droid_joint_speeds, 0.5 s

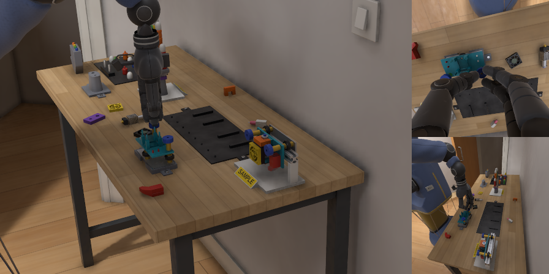R joints 137 33 -118 122 -69 32 88, 617 -127 102, 0 0 -100, 4 100 0, 5, tips 0 -14 176, 15 14 179, -15 13 178. Torso joints 404. Base. Camera 450 -1667 759, 17 89 -42, 98 -21 -5

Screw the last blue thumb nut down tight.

[0.08, -0.04, -0.10, -0.01, 0.09, 0.04, -1.51, 0.97, 0.000, 0.000, 0.000, 0.000, -0.029, -0.009, 0.000, 0.007, 0.002, 0.000, 0.000, 0.000, 0.000]
